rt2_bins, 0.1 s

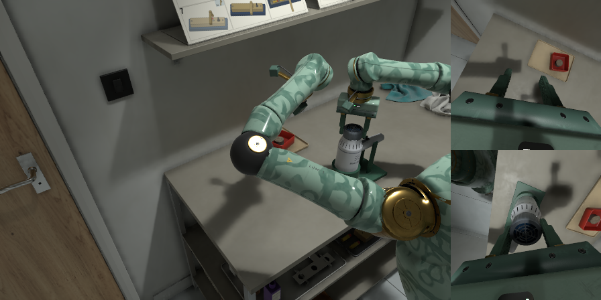R 481 113 220, 2 -1 -100, 62 78 0, 56. L 532 349 296, 49 30 -82, 52 -86 0, 56. Base. Camera -269 629 802, 80 -11 -59, -20 -98 -8

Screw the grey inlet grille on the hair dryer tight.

0 128 128 128 129 128 87 148 128 128 128 128 128 128 125 128 128 128
